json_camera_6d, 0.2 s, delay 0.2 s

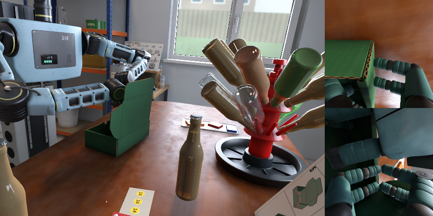R -79 49 925, 40 51 76, 37 -85 38, 0, tips 19 -3 110, 19 11 113, -19 8 112, -19 -7 112. L -136 89 975, 14 98 16, 43 -21 88, 6, tips 19 -2 108, 19 -24 110, -19 -25 111, -19 -2 105. Base. Camera 1136, 7 -96 -29
{"right": {"position": [-0.079, 0.049, 0.925], "rotation": [-0.837, -0.131, 0.531, 0.372, -0.848, 0.377], "gripper": 0.000, "thumb": [0.019, -0.003, 0.110], "index": [0.019, 0.011, 0.113], "middle": [-0.019, 0.008, 0.112], "ring": [-0.019, -0.007, 0.112]}, "left": {"position": [-0.136, 0.089, 0.975], "rotation": [-0.892, 0.050, 0.449, 0.430, -0.209, 0.878], "gripper": 0.006, "thumb": [0.019, -0.002, 0.108], "index": [0.019, -0.024, 0.110], "middle": [-0.019, -0.025, 0.111], "ring": [-0.019, -0.002, 0.105]}, "base": [0.000, 0.000, 0.000]}

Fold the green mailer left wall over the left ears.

{"right": {"position": [-0.121, 0.024, 0.863], "rotation": [-0.870, -0.104, 0.482, 0.373, -0.778, 0.505], "gripper": 0.074, "thumb": [0.018, -0.047, 0.131], "index": [0.019, 0.046, 0.131], "middle": [-0.019, 0.057, 0.131], "ring": [-0.019, -0.046, 0.131]}, "left": {"position": [-0.136, 0.081, 0.972], "rotation": [-0.893, 0.039, 0.448, 0.431, -0.210, 0.878], "gripper": 0.043, "thumb": [0.019, 0.025, 0.112], "index": [0.019, -0.046, 0.131], "middle": [-0.019, -0.052, 0.132], "ring": [-0.019, 0.028, 0.111]}, "base": [0.000, 0.000, 0.000]}
